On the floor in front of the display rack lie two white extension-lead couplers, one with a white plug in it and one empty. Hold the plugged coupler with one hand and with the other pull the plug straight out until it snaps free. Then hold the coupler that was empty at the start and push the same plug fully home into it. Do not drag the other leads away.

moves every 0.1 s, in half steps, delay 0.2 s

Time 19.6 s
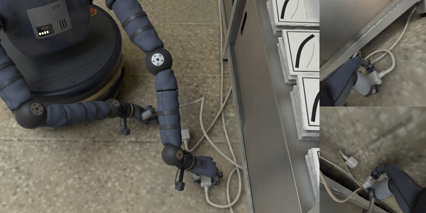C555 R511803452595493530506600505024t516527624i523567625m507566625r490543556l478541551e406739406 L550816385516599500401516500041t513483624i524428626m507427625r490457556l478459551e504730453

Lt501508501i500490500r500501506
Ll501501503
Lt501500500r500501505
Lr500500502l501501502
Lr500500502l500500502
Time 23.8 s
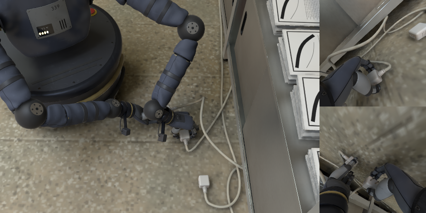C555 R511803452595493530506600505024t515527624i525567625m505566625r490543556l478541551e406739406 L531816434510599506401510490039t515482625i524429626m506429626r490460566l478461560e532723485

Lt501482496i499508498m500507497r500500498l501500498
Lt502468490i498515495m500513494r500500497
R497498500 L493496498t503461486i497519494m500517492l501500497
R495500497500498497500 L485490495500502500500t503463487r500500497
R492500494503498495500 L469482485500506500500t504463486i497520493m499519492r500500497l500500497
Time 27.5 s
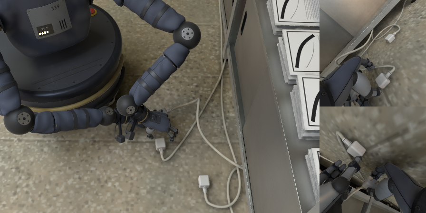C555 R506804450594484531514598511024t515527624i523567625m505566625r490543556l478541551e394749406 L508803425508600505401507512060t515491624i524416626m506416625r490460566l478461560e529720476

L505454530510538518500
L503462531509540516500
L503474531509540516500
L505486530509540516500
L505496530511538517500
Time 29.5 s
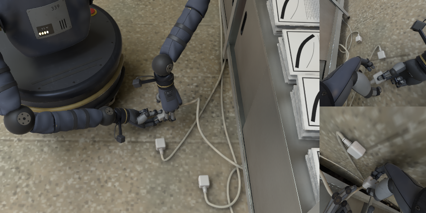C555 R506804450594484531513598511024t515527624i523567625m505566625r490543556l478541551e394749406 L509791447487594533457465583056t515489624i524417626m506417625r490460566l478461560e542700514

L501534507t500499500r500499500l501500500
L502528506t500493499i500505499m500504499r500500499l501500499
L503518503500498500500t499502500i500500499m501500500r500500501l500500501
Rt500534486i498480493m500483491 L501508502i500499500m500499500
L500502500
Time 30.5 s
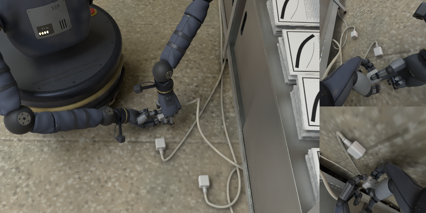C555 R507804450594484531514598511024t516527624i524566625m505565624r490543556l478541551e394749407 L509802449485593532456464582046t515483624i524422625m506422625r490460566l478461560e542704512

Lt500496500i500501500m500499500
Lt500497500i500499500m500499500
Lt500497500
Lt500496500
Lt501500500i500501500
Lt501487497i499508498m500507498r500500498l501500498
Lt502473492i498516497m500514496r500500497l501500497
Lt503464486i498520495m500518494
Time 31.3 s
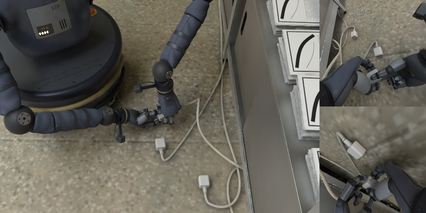C555 R507804449594484531513598511024t516527624i524566625m505565624r490543556l478541551e394749407 L508802449485593532456464582038t515477624i524424626m506424625r490460566l478461560e542704512

Rt498536485m500485493 Lr500500497l501500497
Lt504465486i498520495m499518494r500500497
Ll500500498
Lr500500497l500500498
Ll500500498
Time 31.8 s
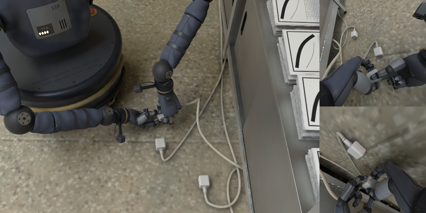C555 R507804449594484531513598511024t516527624i524566625m506565624r490543556l478541551e394749406 L509802449485593532456465582033t515474624i524427625m507426625r491460562l479461556e542704512

hold
Rt498528490i498485496m500488495 Lr500499498l500499498
Rt499510498i499495499m500496499
Rt500499500i500501500m500501500
Rt499498500i500502500m500502500 Lr499499498l500499499
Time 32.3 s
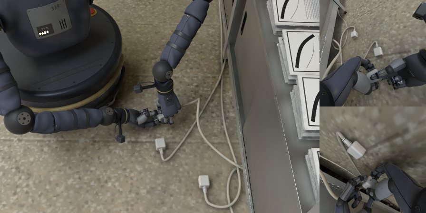C555 R507804450594484531513598511024t516527624i524567625m506565624r490543556l478541551e394749406 L509802449485594532456465582033t515474624i524427625m506426625r491460558l479460553e542704512

Rt499497500i500503500m500503500
Rt499496500i500503500m500504500
Rt499488500i500512500m500512500r500500503l500500503
Rt499482500i500519500m500520501r500499504l500499503 Lm499520493r500498499l500499499
Rt499484500r500498507l501498506
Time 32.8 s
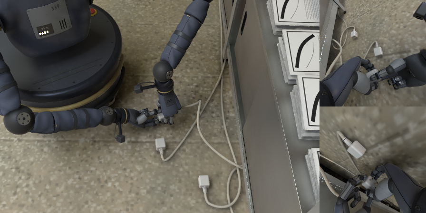C555 R506804450594483531514598511034t516522625i524572625m506570625r490543556l478541551e394749407 L509802449484593532456464582032t513473624i524426625m506425626r490459557l478459552e542704512

Ri500508500m500510500r500499504l501499504
Rr500500504l500500503
Rm500503500r500500502l500500502
Rm500503500r500500502 Lt507467486i498521494m500521492
Rr500500502
Rm500504499l501500501 L501498502
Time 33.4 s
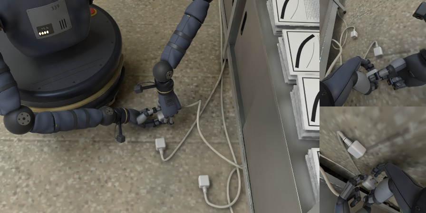C555 R507804450594483531514598511069t515504625i524589626m506587626r490541564l478540558e394749407 L509802449484593532456464582032t513473624i524426625m506425626r490457556l478458551e542704512

R490500495r500499501e495494491 L505498503
R481496487496496498500r500499501e487492482 L514496507
R478492477482488492500l500499501e478490477 L525494510t508467487
R481484472469478485500 L536494514497496500500
R488476468455468478500 L541494515496488501500
R496472467447464475500m500498500 L540498513494482502500
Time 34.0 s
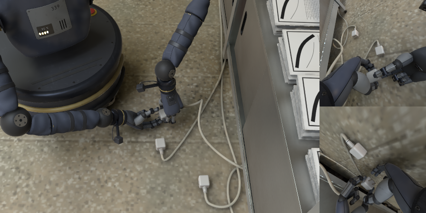C555 R503803447592483535516599506071t515504625i524589626m506591625r490540566l479539559e392747404 L511801451484593532456464582032t514473623i524426625m507425626r490457556l478458551e542703514

R498474467443462473500 L529502504494478502500
R500474466440464473500 L517506496493474504500
R500476469441464474500 L508508491493472504500
R501478470441464474500 L502508490493472504500
R502480472440466475500 L499510490494472505500
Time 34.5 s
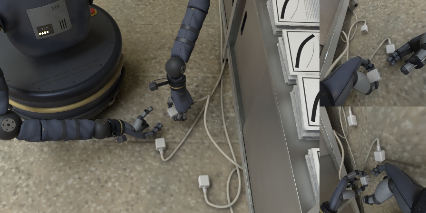C555 R501796440571491569541586469070t515504625i524589626m506590625r490540566l478539560e385747400 L520802452477594525445466576032t515473624i525426625m507425626r490457556l478458551e542702521

R504482473438466477500e505484488 L500510487493472504500
R505484475438466477500e511480488 L500510487493472504500
R505488478438466477500 L500508487493474504500
R507492481436466478500 L499508490493476504500
R508494482436466481500 L499508493494478502500
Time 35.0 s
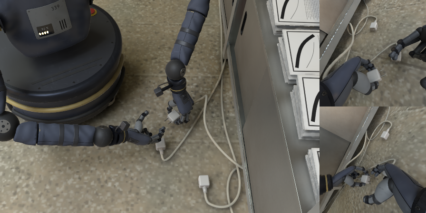C555 R501793433547523585571548448070t515504625i524589626m506590625r490540566l478539560e385744398 L520804449468594512429467562032t514473623i525426625m507425626r490457556l478458551e542705520

R510498484436466481500 L498506494497482503500
R510502484438466482500e522472489 L498504494497488503500
R510506487436466484500e525468489 L499502498497492500500t509468487
R511508488436464484500e528468492 L498500501499496498500
R511510488437464485500e529472497
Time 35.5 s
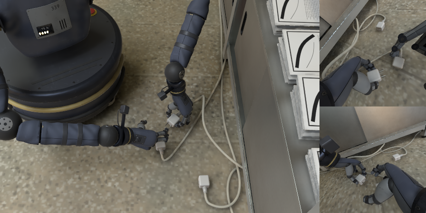C555 R502794428529564571591504459070t515504625i524589626m506590625r490540566l478539560e390739396 L520806446463593503421467552032t514473623i524427625m507425626r490457556l478458551e541707519

R509514489439466487500
R509514492446468489500
R508512494455472491500
R507508496468480493500
R505506496478488495500
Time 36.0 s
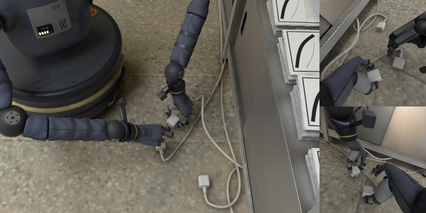C555 R504798423521592533598479496070t515504625i524589626m506590625r490540566l478539560e397732395 L520806446463593502420467551032t516473624i525427625m507425625r490457556l478458551e541707520

hold
R500500500497498500500
hold
hold
R501506502t500502500i500497500m500496501
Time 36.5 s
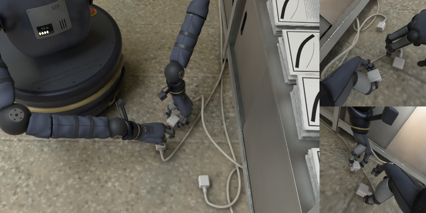C555 R505799422522596518596476511070t515504625i524589626m506590625r490540566l478539560e399730395 L520806446463593502420467551032t516473624i525427625m507425625r490457556l478458551e541707520

R501516502t500503500i500496500m500495501
R503526503m500495500
R503534503t500503500i500496500m500495500e510516515
R504542505t500503500i500496500m500495500
R507548505t500503500i500496500m500495500
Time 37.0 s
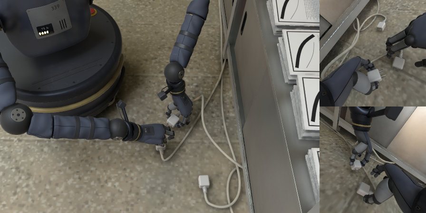C555 R506802422522596518596476511064t515506625i524585626m506585626r490540566l478539560e400732397 L520806446463593502420467551032t516473624i525427625m507425625r490457556l478458551e541707520

R505542503t500503500i500495500m500495500e500546534
R504532502t500503500i500495500m500494500e495544531
R501522502t500504500i500495500m500495500e495532525 Le502496496
R501516502i500494500m500494500e497520518
Rt500504500i500494500m500494500
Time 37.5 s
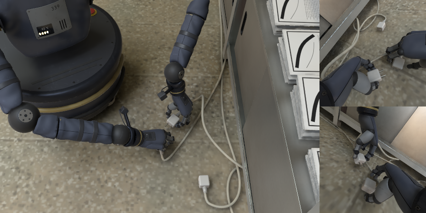C555 R507813423522596519596476511053t515510625i524579626m506577626r490540566l478539560e401741404 L520806446463593502420467551032t516473624i525427625m507425625r490457556l478458551e541707520

R500504500t500505500i500494500m500494500
Ri500494500m500494500
Rt500505500i500494500m500500499 Lm498522491
Rt500506500i500494500
Rt500507499i499496499m500495499
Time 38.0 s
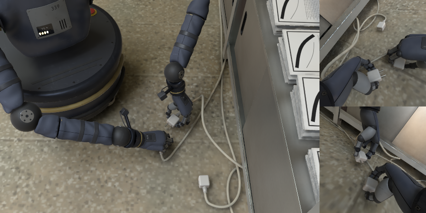C555 R507815423522596518596476511039t515516625i524570626m506569626r490540566l478539560e401744406 L519806446463593502420467551032t516473624i524427625m507425625r490457556l478458551e541707519

Rt502521495i498489497m500488497r500501498l501501498
Rt503534489i497483494m500482494r500500497
Rt504539486i497480493m499481492l501501497
Rt504539486i497479493m499480492r500500497
R500496497500504500500r500500497l501500498 L499498498
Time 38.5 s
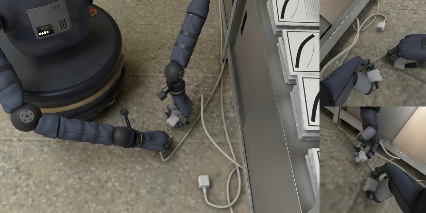C555 R507815423522596518596476511033t515519624i524567626m507568625r490541565l479539558e401744406 L519806446463593502420467551032t517473624i524427625m506426625r490457556l478458551e541707519

R499492496501510502500r500500497l500500498e494496492 L498498494499496498500t505468487m500520492
R498486491503516503500r500500497l500500498 L495498491499494498500
R497482490504524505500 L494500490497494500500
R497478487504530505500m498479491r500501497l500501498 L493500485497492500500
R496480483505536506500 L492498481496490498500
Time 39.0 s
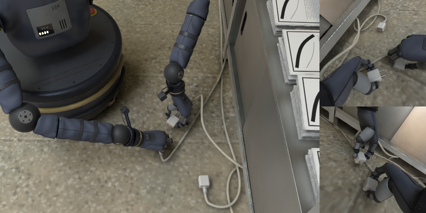C555 R507814423521596518597477505032t514520624i523567625m507568626r490540560l479540555e400743405 L519806445463593501419467550032t516473624i524427625m507425625r490457556l478458551e541707518

R495482475505538506500t510538486i498481493m498477489r500501498l500501498 L490498479496490498500
R494486474507540505500 L489500478496490498500
R491492471505540506500t514538486i498483494m499475488r500501498l500501498 L489500478496490498500
R490498469505540506500 L490498479496490498500
R490502469505538506500t517539486i497485495m498473487r500501499 L491498484496492498500
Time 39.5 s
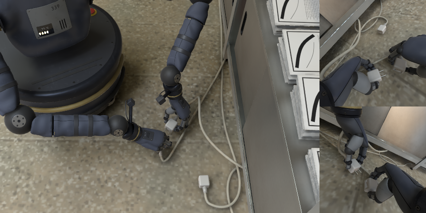C555 R506808420523596517595482475032t507520624i524564625m506570627r490541557l478541552e394750407 L517806440463593496416469545032t516473624i524427625m507425625r490457556l478458551e541709515

R488506471505534506500 L493500485497494500500
R487510472502528506500t520539486m496473488r499501500 L494500490497494500500
R493508482503520503500i495481493m500478490 L496500493
R501498502t508538486i495478492m502486494
R501498502 L500498500
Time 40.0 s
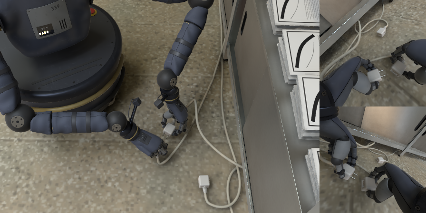C555 R504808414524596515585487449029t516521624i526567626m503562624r490542556l478542551e392755413 L515806435464593491414470541032t516473624i524427625m507426625r490457556l478458551e541711511

R501498502500502500500t500537486i496476491m501489495 Lt504468488
R501500502
Rt499537486
L501498502
L500498500
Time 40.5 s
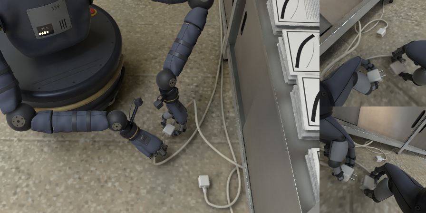C555 R504808414524596515583488446028t521521624i525568626m505561624r489543556l478542551e392756414 L515806435464593491413470540032t515473624i524427625m507425625r490457556l478458551e541711511

hold
R499498498500500500500
R499500498496496501500t500537486 L498500501500494500500
R497502500491492502500 L497500505502490499500
R498504501487486503500e504486483 L492500509502486499500
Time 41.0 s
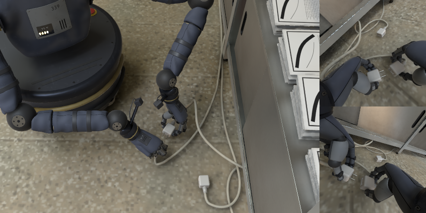C555 R504808414524596515583488446028t519521624i525568626m505562624r489543556l478542551e392756414 L515806435464593491413470540032t515473624i524427625m507426625r490457556l478458551e541711511

R497506500483478504500 L489500512500480497500t507467488m498521492
R496512501478474505500 L486502515500474497500
R494516502477474507500t500529491i496480493m501490496r500501499 L485502516502470499500
R495516504480476504500t499526493i496481494m501492497 L486500515502472499500
R497514503483480501500t499528492m501491496 L486502515502476499500
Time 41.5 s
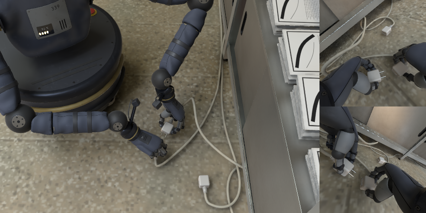C555 R503811413518598505591485461028t517522624i525568626m505562624r489543556l478542551e393753410 L513807437467593486408471527032t514473624i524428625m506425625r490457556l478458551e540713510

R497512503488486502500t500531490i495479493m501489496 L489502509502482499500
R498506501493492501500t501535488i495477492m501488495 L492500506502488499500t504464484i497521494m501520493
R501502502497496500500t501537487i496476491
L498498501499496498500
R501498502i496476491 L498498501
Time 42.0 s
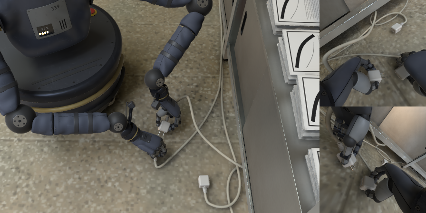C555 R502814413515599493596484478028t517521624i524568626m505562624r490543555l478542551e394752409 L511807440470594482405471509032t515473624i524427625m505426625r490457556l478458551e540715509

hold
Rt500528491i495482494m500491496
Rt500510498i499494498m500497499
Rt500499500i501500500m500501500
Rt500498500i501502500m500502500
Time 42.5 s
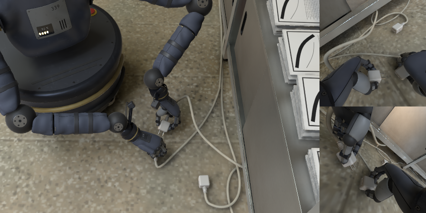C555 R502814413515599493596484479028t517522624i525568626m506562624r490543555l478542551e394751409 L510807440470594482405471508032t514473624i524427625m507425625r490457556l478458551e540716509

Rt500497500i500503500m500504500
Rt500496499i500504499m500505500
Rt499491500i499512499m500517501r500498504l501498504
Rt499485500i498517500m500522501l500499503
Rt499490500r500498507l501498506
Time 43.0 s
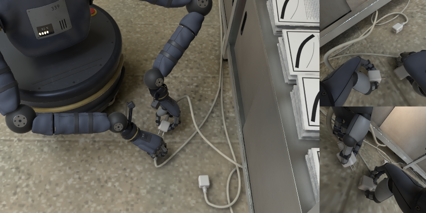C555 R502814414515599493596483479036t517518624i526571626m506565624r490543555l478542551e394751409 L510807440470594482405471508032t514473624i524427625m507425625r490457556l478458551e540716509

hold
Rr500500502l500500503
Rr500500502l500500502
Ri499500499r500499503
Ri499499500
Rr500500502l501500501
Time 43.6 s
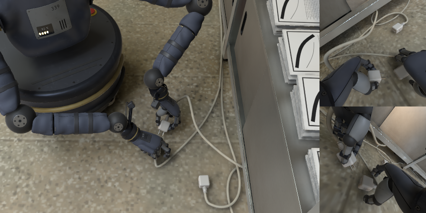C555 R502814414515599493596483479067t515505624i524588626m506587625r490541563l478540557e394751409 L510807440470594482405471508032t514473624i524427625m507425625r490457556l478458551e540716509

hold
hold
R499490498504496499500l500500501
R497480500507492496500
R497470497513488497500
R495466497520486496500
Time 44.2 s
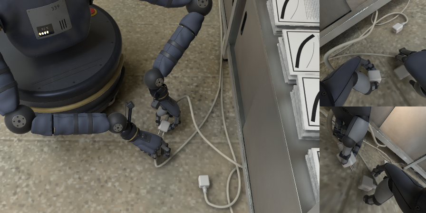C555 R502813413516599496597483480067t515505624i523587626m506587625r490540566l479539559e394751408 L510807440470594482405471508032t514473624i524427625m507425625r490457556l478458551e540716509

R496466495523482493500
R495476497526480494500
R498484494526482494500e504460471
R498488494523484493500e500482487
R496492495523484493500e497506503
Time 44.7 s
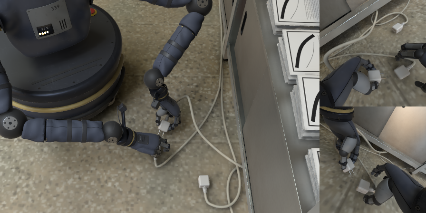C555 R501805414520596517598481492067t515505624i523587626m506587625r490540566l478539560e392742399 L510807440470594482405471508032t514473624i524427625m507425625r490457556l478458551e540716509

R497492497523482493500
R499492498519486494500
R498494501512490495500
R498496501506494498500
hold
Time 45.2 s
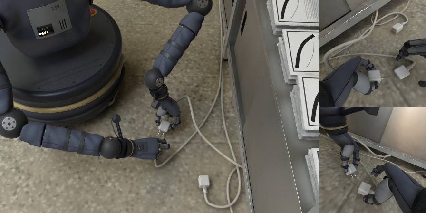C555 R501803413522590537597476501067t515505624i523587626m506587625r490540566l478539560e392743400 L510807440470594482405471508032t514473624i524427625m507425625r490457556l478458551e540716509

R500500500
hold
Rt500504501i500499500m500498501
R501504502t500507501i500497500m500495501
R501510504500502500500t500506500m500495500
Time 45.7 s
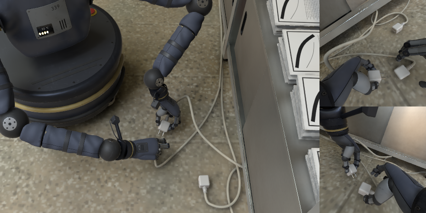C555 R501803413522589539597475503067t515505624i523587626m506587625r490540566l478539560e392744401 L510807440470594482405471508032t514473624i524427625m507425625r490457556l478458551e540716509

R502518509497504500500i500496500m500495500
R503524513496506501500t500503500i500496500m500495500
R506530513496506501500t500504500i500496500m500495500
R506536513497506500500i500496500m500495500
R503534510t500504500i500495500m500495500
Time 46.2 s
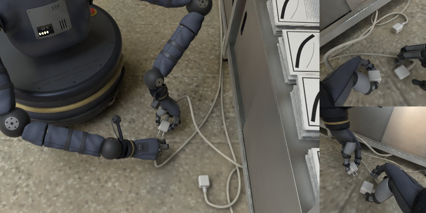C555 R501807415522590537597476500053t515513624i523582626m506580626r490540566l478539560e392746402 L510807440470594482405471508032t514473624i524427625m507425625r490457556l478458551e540716509

R502528506t499504500i500495500m500495500
R502520506t499504500i500495500m500495500
R503514503t500504500i500494500m500495500
R502508499t500504500i500494500m500495500
Rt500504500i500494500m501500500
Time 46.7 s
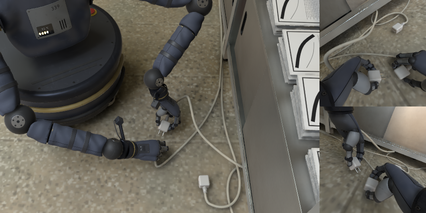C555 R502815417523590536597476498040t515519624i523575626m506572626r490540566l478539560e394750407 L510807440470594482405471508032t514473624i524427625m507425625r490457556l478458551e540716509

Rt500503499i500497499m500498499
Rt501518496i499491498m500491497r500500498l501500498
Rt503531490i498484495m499484494r500500497
Rt504537486i498480494m499481492l501500497
Rr500500497
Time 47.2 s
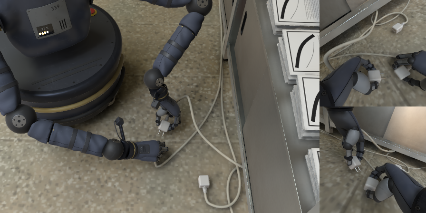C555 R502816417523590536597476498034t515521624i523571626m506570625r490540565l479539559e395750408 L510807440470594482405471508032t514473624i524427625m507425625r490457556l478458551e540716509

R500496500501502502500t503536487i498480494m499481493r500500497l501500498 L500498500
R502492499505504503500l500500498 L499496498499498498500
R502486496511508504500r500500497l500500498 L496492495497496497500
R499480493518510506500e498486486 L493488495496494498500
R499478490522512507500t504537486r500501497l500501498 L494486492495494497500
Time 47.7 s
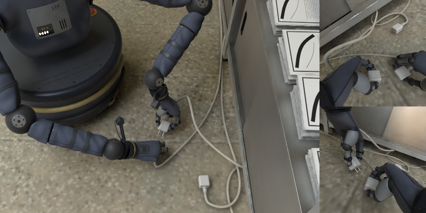C555 R502815417522590538597478495032t515522624i523570625m505569625r490540561l479540555e395749408 L510807439470594481405471508032t514473624i524427625m507425625r490457556l478458551e540716509

R501478489526514509500 L492484491495492497500
R498484488529516509500 L488482489495492497500e500498484
R497488487531516508500r500501498l500501498 L488480489493492495500
R498496488528514505500 L492482491493492495500
R499500493524512503500 L494486492
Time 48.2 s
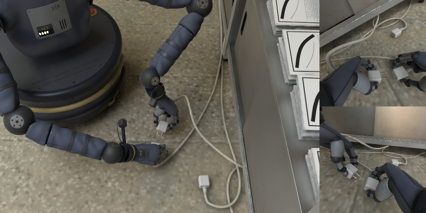C555 R502810416522581555597488479032t514522624i523570625m505569625r490541558l478541553e395747405 L508803437473593476404473504032t514473624i524427625m507425625r490457556l478458551e540715507

R499502493517510504500m500481492r500501499 L495490494497496497500
R499502493510506502500 L496492495497496497500
R499502496506504500500 L497494500497496497500
hold
hold
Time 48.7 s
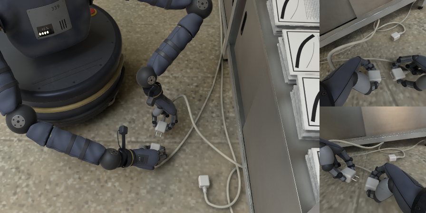C555 R502809414524571566595495470032t513522624i523569625m506569625r490542556l478541551e396749407 L507800435475593472403475502032t513473624i524427625m507425625r490457556l478458551e540715505

Rt507537486r499501500
hold
hold
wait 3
Rt508537486
hold
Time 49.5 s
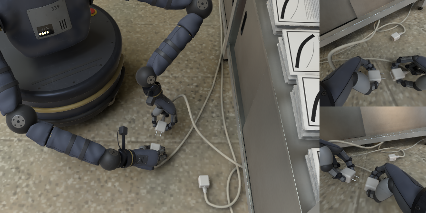C555 R502809414525570567595495470032t513522624i523569625m506569625r490543556l478541551e396749407 L507800435475593472403475502032t513473624i524427625m507425625r490457556l478458551e540716505

hold
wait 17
Rt508537486
hold
hold
hold
